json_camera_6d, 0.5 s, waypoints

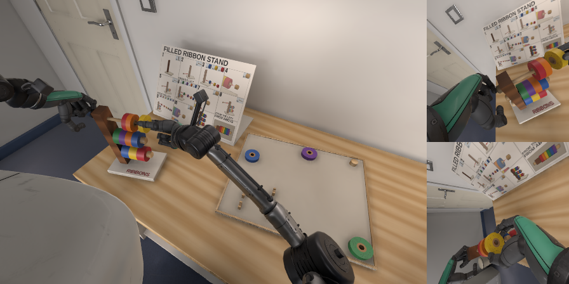R -188 -50 596, -97 -17 19, 20 -2 98, 44, tips 15 17 124, 24 76 126, 6 76 125, -10 43 56, -22 42 51. L -369 -56 618, 21 70 68, -24 72 -66, 19, tips 17 -24 106, 17 -70 107, 6 -44 74, -10 -40 66, -22 -39 59. Base. Camera 601, -4 -69 -72
{"right": {"position": [-0.188, -0.050, 0.596], "rotation": [0.160, -0.986, -0.055, 0.195, -0.023, 0.980], "gripper": 0.044, "thumb": [0.015, 0.017, 0.124], "index": [0.024, 0.076, 0.126], "middle": [0.006, 0.076, 0.125], "ring": [-0.010, 0.043, 0.056], "little": [-0.022, 0.042, 0.051]}, "left": {"position": [-0.369, -0.056, 0.618], "rotation": [0.948, 0.020, -0.318, -0.235, 0.716, -0.657], "gripper": 0.019, "thumb": [0.017, -0.024, 0.106], "index": [0.017, -0.070, 0.107], "middle": [0.006, -0.044, 0.074], "ring": [-0.010, -0.040, 0.066], "little": [-0.022, -0.039, 0.059]}, "base": [0.000, 0.000, 0.000]}

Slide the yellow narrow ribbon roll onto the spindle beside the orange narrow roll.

{"right": {"position": [-0.202, -0.051, 0.598], "rotation": [0.193, -0.979, -0.060, 0.191, -0.022, 0.981], "gripper": 0.030, "thumb": [0.016, 0.033, 0.121], "index": [0.023, 0.067, 0.124], "middle": [0.006, 0.067, 0.123], "ring": [-0.010, 0.043, 0.056], "little": [-0.021, 0.041, 0.052]}, "left": {"position": [-0.368, -0.056, 0.618], "rotation": [0.948, 0.020, -0.318, -0.236, 0.716, -0.657], "gripper": 0.019, "thumb": [0.017, -0.024, 0.106], "index": [0.017, -0.071, 0.108], "middle": [0.006, -0.044, 0.074], "ring": [-0.010, -0.040, 0.066], "little": [-0.021, -0.038, 0.059]}, "base": [0.000, 0.000, 0.000]}
